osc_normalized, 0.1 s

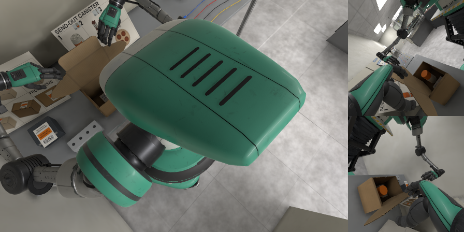R 539 -135 1152, 13 37 -92, -52 81 25, 69, tips 15 5 124, 21 88 125, 4 89 126, -13 89 122, -28 90 109. L 511 196 1184, 12 -35 -93, 30 90 -30, 69, tips 15 -5 124, 24 -89 126, 6 -89 125, -10 -40 66, -21 -40 59. Base. Camera -105 125 1846, 21 -25 -94, -72 -69 2

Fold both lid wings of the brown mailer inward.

[0.000, 0.000, 0.000, 0.000, 0.000, 0.000, -0.43, 0.000, 0.000, 0.000, 0.000, 0.000, 0.000, 0.000, 0.000, 0.000, 0.000, 0.000, 0.000, 0.000, 0.000, 0.000, 0.060, -0.010, -0.057, 0.007, -0.046, -0.121, -0.43, 0.000, 0.000, 0.000, 0.000, 0.000, 0.000, 0.000, 0.000, 0.000, 0.000, 0.000, 0.000, 0.000, 0.000, 0.000, 0.000, 0.000, 0.000]
